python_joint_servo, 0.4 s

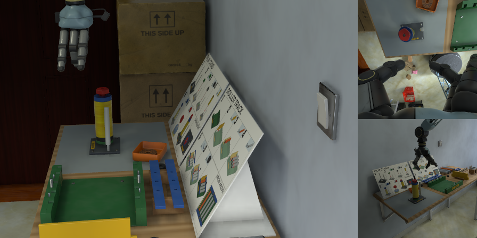R joints -91 56 -39 88 43 50 112, 368 690 306, 1 1 -100, 25 -97 -1, 58, tips 0 -42 166, 30 124 157, 0 40 168, -30 119 162. Torso joints 759. Camera 1217 -962 723, -29 90 -32, 95 30 -1
arm.servo_j([-1.587, 0.984, -0.682, 1.537, 0.750, 0.878, 1.954])
arm.gripper.move(0.058)
arm.move_thumb(0.000, -0.042, 0.166)
arm.move_index(0.030, 0.124, 0.157)
arm.move_middle(0.000, 0.040, 0.168)
arm.move_ring(-0.030, 0.119, 0.162)
torso.move(0.759)

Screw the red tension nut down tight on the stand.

arm.servo_j([-1.589, 0.977, -0.681, 1.542, 0.737, 0.885, 1.936])
arm.move_index(0.030, 0.124, 0.158)
arm.move_ring(-0.030, 0.125, 0.157)
